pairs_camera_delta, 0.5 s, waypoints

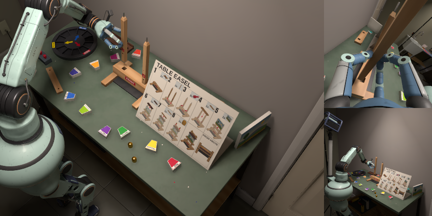R -184 -299 1549, 78 60 -18, -60 65 -47, 13, tips 0 -21 146, 7 10 141, -5 9 141. Base. Camera 1304, 0 -58 -81

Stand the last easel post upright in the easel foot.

position x=-3 y=+6 z=+11 rotation rx=-3.1 ry=+3.3 rz=-0.1 grip=-13 thumb thumb_x=+0 thumb_y=+18 thumb_z=-9 index index_x=-11 index_y=-12 index_z=-9 middle middle_x=+10 middle_y=-11 middle_z=-8 | base forward=+0 left=+0 turn_left=+0.0
